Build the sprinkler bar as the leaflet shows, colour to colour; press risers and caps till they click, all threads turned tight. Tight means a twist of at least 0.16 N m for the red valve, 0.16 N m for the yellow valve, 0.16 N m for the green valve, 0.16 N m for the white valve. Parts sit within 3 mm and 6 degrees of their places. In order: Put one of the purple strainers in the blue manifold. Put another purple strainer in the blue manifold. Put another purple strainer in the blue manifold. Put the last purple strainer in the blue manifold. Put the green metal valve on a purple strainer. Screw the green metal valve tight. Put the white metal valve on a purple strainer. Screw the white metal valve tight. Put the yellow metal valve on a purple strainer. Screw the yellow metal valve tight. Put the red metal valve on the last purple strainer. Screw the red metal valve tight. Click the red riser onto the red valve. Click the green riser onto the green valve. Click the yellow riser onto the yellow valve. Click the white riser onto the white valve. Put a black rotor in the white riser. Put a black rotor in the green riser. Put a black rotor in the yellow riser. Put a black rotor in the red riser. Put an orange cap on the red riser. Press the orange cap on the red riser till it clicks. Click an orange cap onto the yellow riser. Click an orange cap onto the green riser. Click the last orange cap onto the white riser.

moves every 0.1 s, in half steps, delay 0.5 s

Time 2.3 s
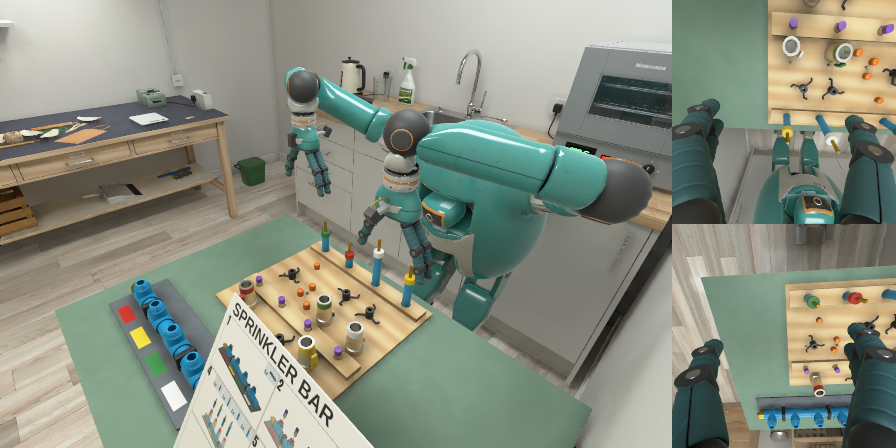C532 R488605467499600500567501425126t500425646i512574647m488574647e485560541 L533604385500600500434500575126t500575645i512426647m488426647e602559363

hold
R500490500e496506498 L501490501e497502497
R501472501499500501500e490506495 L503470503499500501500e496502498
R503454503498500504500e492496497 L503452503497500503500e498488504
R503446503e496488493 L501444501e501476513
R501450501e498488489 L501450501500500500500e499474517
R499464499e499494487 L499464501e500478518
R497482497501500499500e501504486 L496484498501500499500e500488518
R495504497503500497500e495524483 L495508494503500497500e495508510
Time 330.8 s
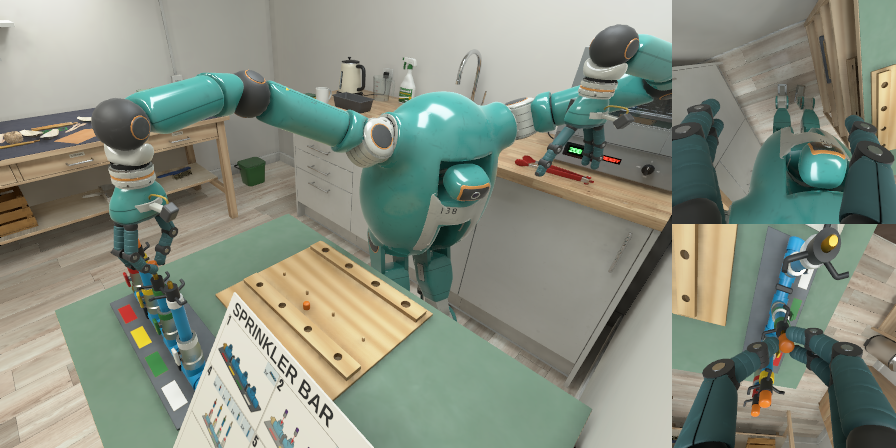C532 R427601375496600494454493412007t500487645i512510646m488513646e460546447 L634578432500600500406500466126t500575645i512426647m488426647e697538466

R501504499
hold
Rt500505498
hold
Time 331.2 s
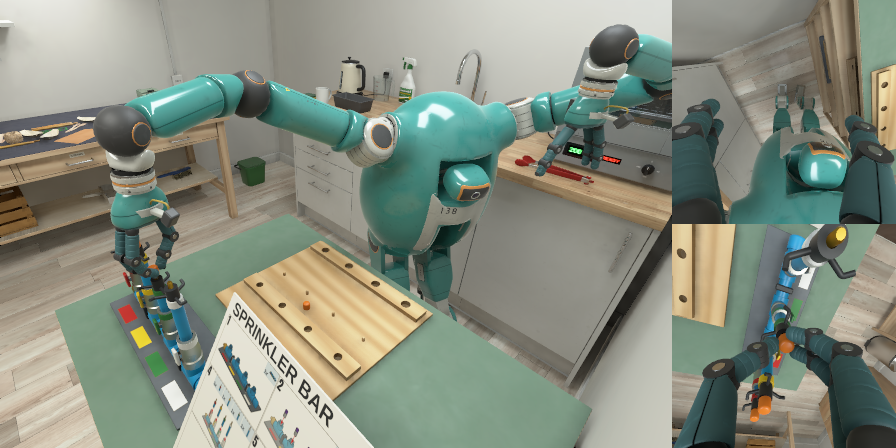C532 R426604375496600494454493412007t500487645i512510646m488513646e460546447 L634578432500600500406500466126t500575645i512426647m488426647e697538466

Rt500504499i500498500m500497499
R500502500t500501500i500499500m500499500
Rt500499500i500501500m500501500
R500502500t500498500i500502500m500502500
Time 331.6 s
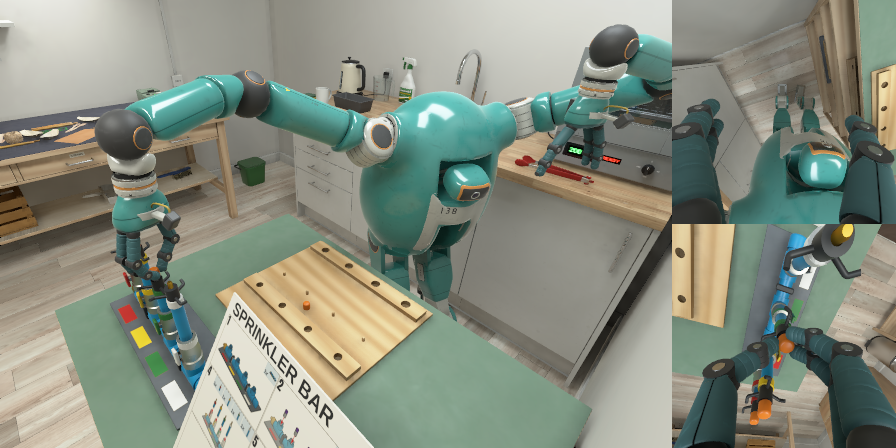C532 R427604375496600494454493412007t500487645i512510646m488513646e460546447 L634578432500600500406500466126t500575645i512426647m488426647e697538466

Rt500497500i500504500m500504500
Rt500497500
R500498500t500497500i500504500m500502500
R500482500i500503500m500501500
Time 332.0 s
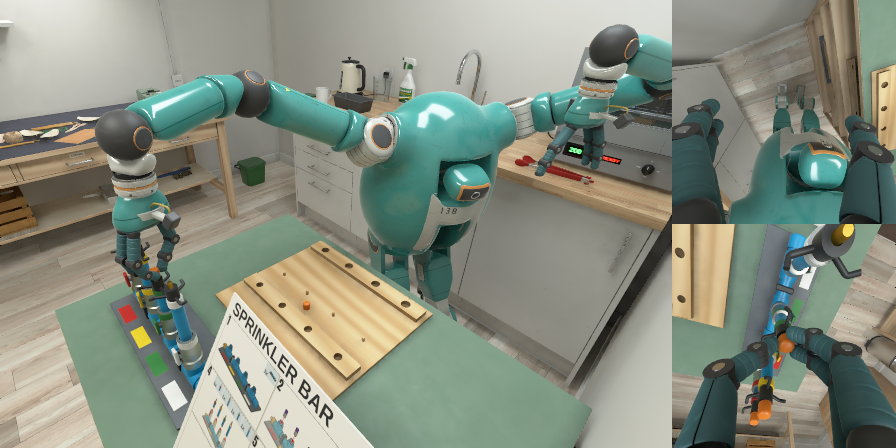C532 R427605375496600494454493412009t500486646i512511646m488514647e460546447 L634578432500600500406500466126t500575645i512426647m488426647e697538466

R497468497
R488474481i500502500
R482490468
R487504477
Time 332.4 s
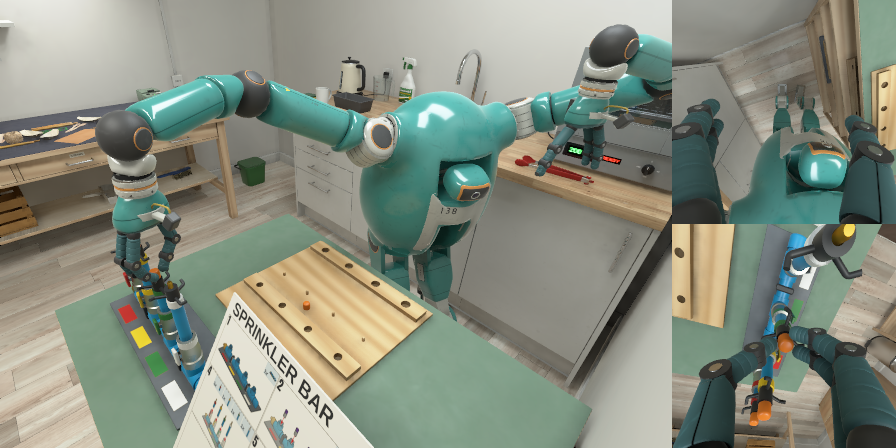C532 R427605375496600494454493412016t500483646i512514646m488517647e460546447 L634578432500600500406500466126t500575645i512426647m488426647e697538466

R495508491
R500512500500500500500
R501520501
R500526500
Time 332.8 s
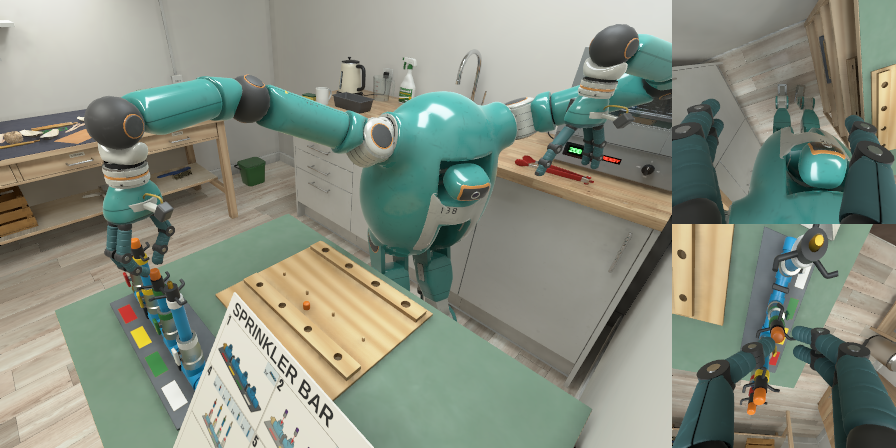C532 R424600371496600494454493412018t500482646i512517646m488517647e460551441 L634578432500600500406500466126t500575645i512426647m488426647e697538466

R497534497t500496502
R498542494
R498546494t500492504
R495546491t500489506
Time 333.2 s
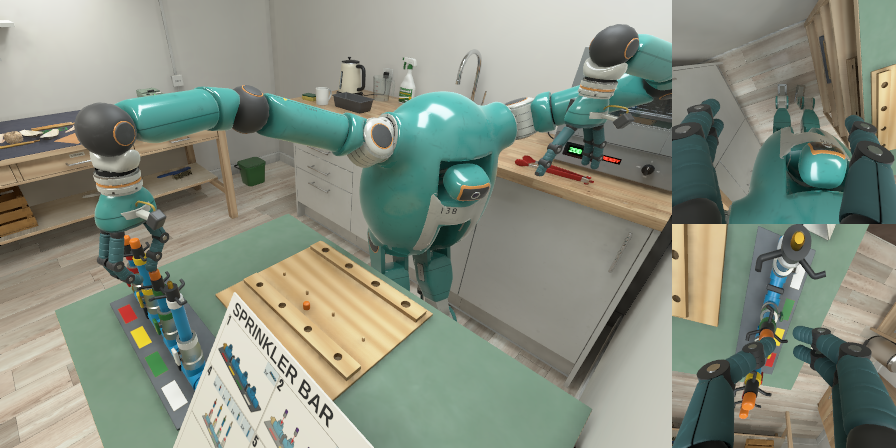C532 R424601370496600494454493412016t500484644i512517646m488517647e460552440 L634578432500600500406500466126t500575645i512426647m488426647e697538466

Rt500486507
R494544487t500484508
Rt500482509
R494542487t500480509
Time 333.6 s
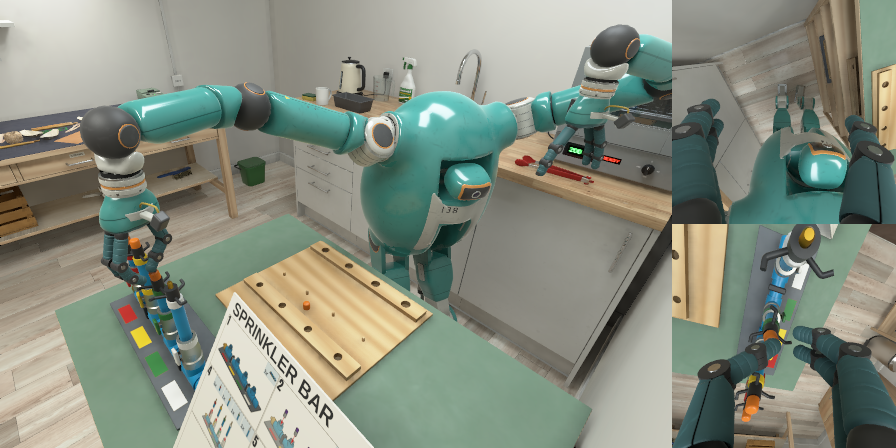C532 R425603371496600494453493412011t500489641i512517646m488517647e460551441 L634578433499600500406500466126t500575645i512426647m488426647e697538466

R495528488t500479510
R495514488t500478509
R498500491t500477508
R500490497t500479506
R510492518
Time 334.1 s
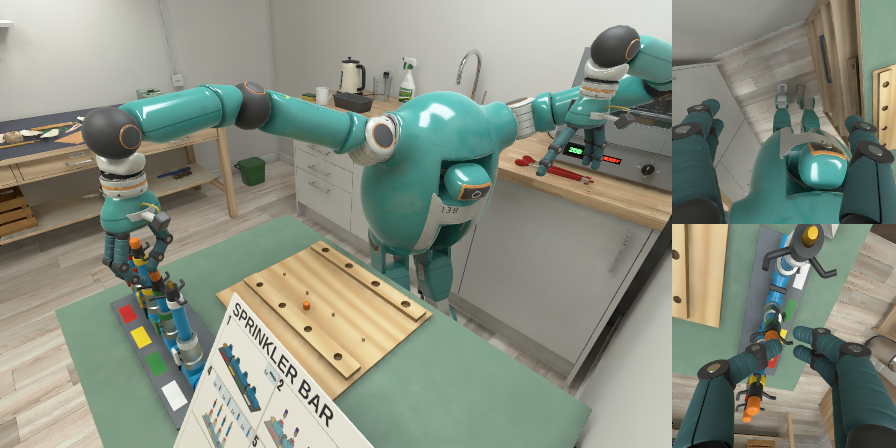C532 R425603372496600494453493412011t500489641i512517646m488517647e460551441 L635578433499600500406500466126t500575645i512426647m488426647e697538465

R518500532t500497500
R514516528t500512497
R505534509t500521496i500497501m500495500
R499530499t500517496i500496500
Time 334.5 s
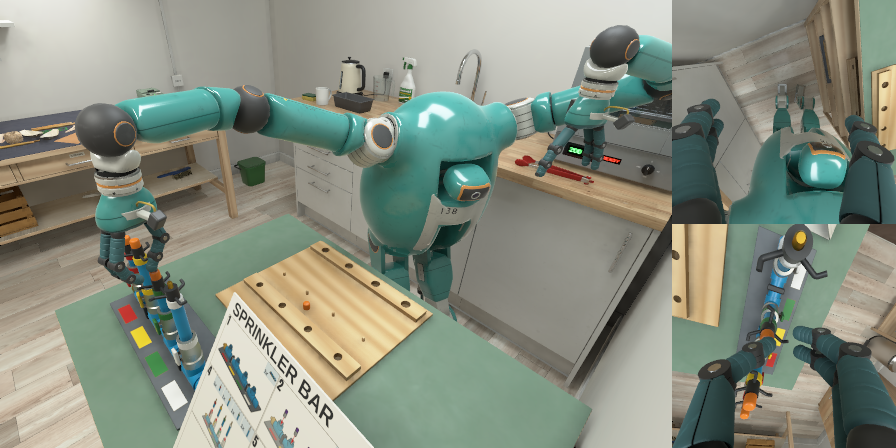C532 R424601370496600495454494412022t500478648i512517646m488517647e460552439 L634578432500600501406500466126t500575645i512426647m488426647e697538465

R499516499t500511497i500495500m500495500
R500506500t500505498i500498499m500498499
Rt500507497i500497498m500496498
Rt500511496i500494498m500493497
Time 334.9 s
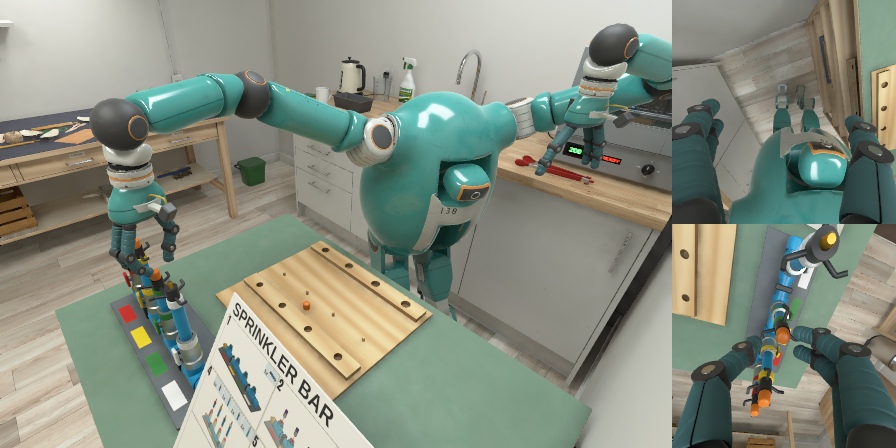C532 R427603375496600494454493412027t500473649i512517646m488517647e460546447 L634577432500600500406500466126t500575645i512426647m488426647e697538466

Rt500512495i500493497m500491496
R500496500i500494498
R499492499m500491496
R499492499m500491497
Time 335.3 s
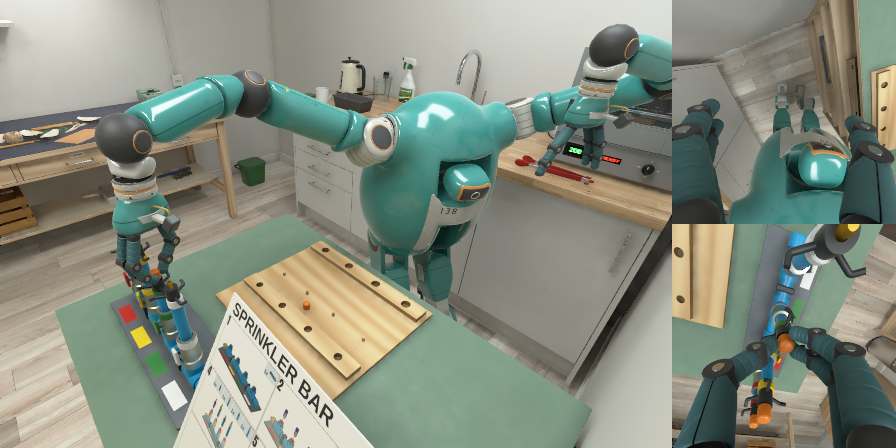C532 R426606375496600494454493412010t500486646i512513646m488513647e460546447 L634578432500600500406500466126t500575645i512426647m488426647e697538466

hold
hold
R500496500t500505498i500498499m500495498
R501500499t500501500i500501500m500500499
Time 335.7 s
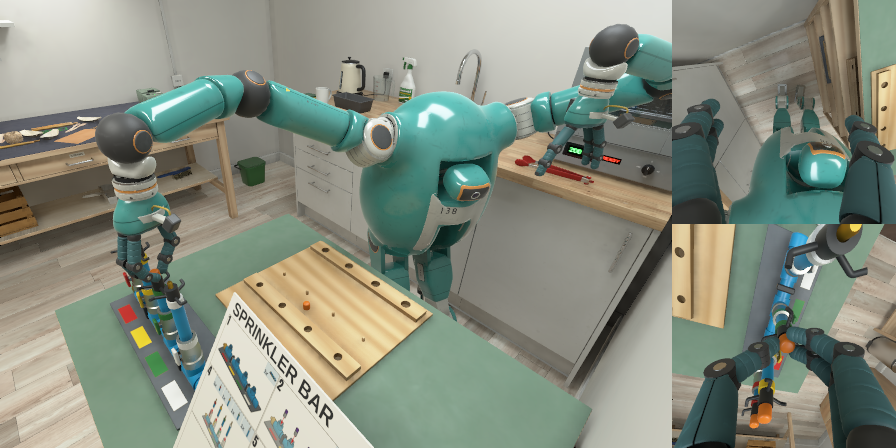C532 R426606375497600495454494412006t500488645i512511645m488512646e460546446 L633578432500600500406500466126t500575645i512426647m488426647e697538466

Rt500499500i500502500m500502500
R500500500t500498500i500503500m500503500
Rt500497499i500504500m500504500
Rt500494500i500505501m500505500
Rt500494500i500505501
Rt500496500i500504501
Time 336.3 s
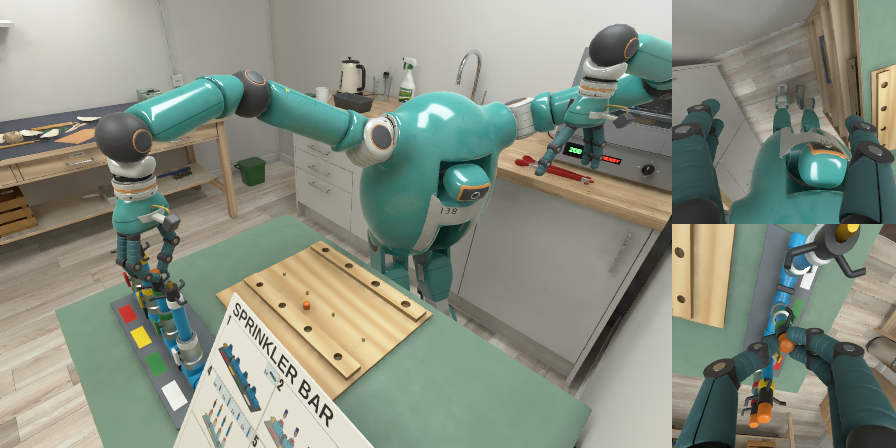C532 R427606375496600494454493412008t500487646i512511645m488513646e460546447 L633577432500600500406500466126t500575645i512426647m488426647e697538466

hold
Ri500502500
hold
R500502500i500501500
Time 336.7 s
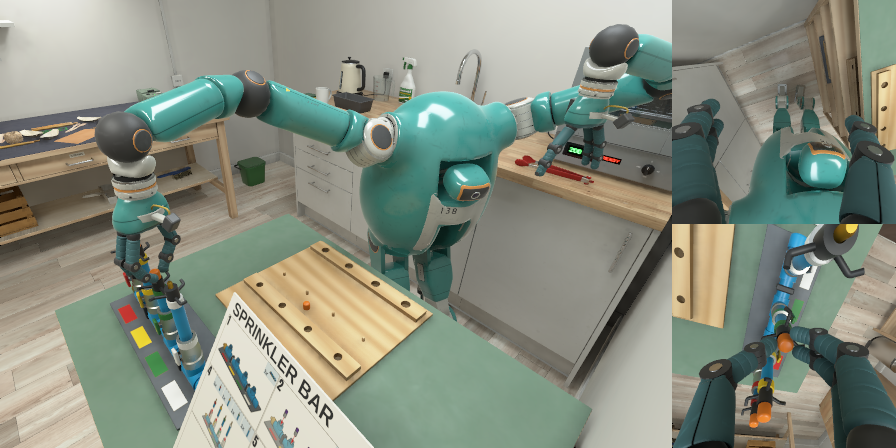C532 R426605375496600494454493412018t500482645i512516646m488518646e460546447 L634578432500600500406500466126t500575645i512426647m488426647e697538466

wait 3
R500474500
R505450503500496500500
R523458511500484500500
R541480520500472500500
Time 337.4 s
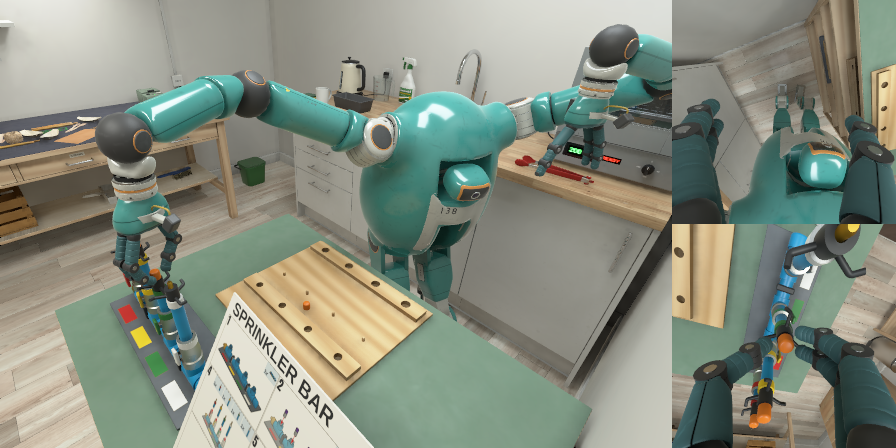C532 R426606375496600494454493412023t500479645i512519646m488519647e460546447 L634578432500600500406500466126t500575645i512426647m488426647e697538466

R551502522500466500500
R552518523500466500500
R552530523500464500500
R551534522500464500500
